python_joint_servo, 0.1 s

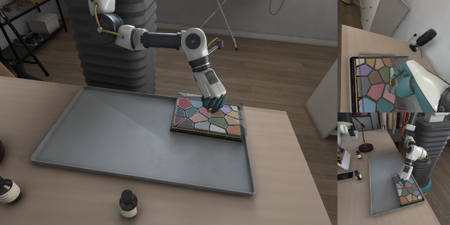R joints 4 17 91 -9 -68 46, 454 -402 77, 0 0 -100, 75 -66 0, 7, tips 16 32 124, 16 63 125, 7 45 62, -10 42 56, -22 41 51. Torso joints 429. Base. Camera 394 -935 544, -11 71 -70, 98 20 5
arm.servo_j([0.075, 0.296, 1.589, -0.155, -1.184, 0.795])
arm.gripper.move(0.007)
arm.move_thumb(0.016, 0.032, 0.124)
arm.move_index(0.016, 0.063, 0.125)
arm.move_middle(0.007, 0.045, 0.062)
arm.move_ring(-0.010, 0.042, 0.056)
arm.move_little(-0.022, 0.041, 0.051)
torso.move(0.429)
base.move(0.000, 0.000, 0.000)

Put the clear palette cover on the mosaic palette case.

arm.servo_j([0.074, 0.264, 1.592, -0.186, -1.186, 0.794])
arm.gripper.move(0.000)
arm.move_thumb(0.016, 0.043, 0.122)
arm.move_index(0.017, 0.052, 0.122)
arm.move_ring(-0.011, 0.042, 0.057)
arm.move_little(-0.021, 0.041, 0.051)
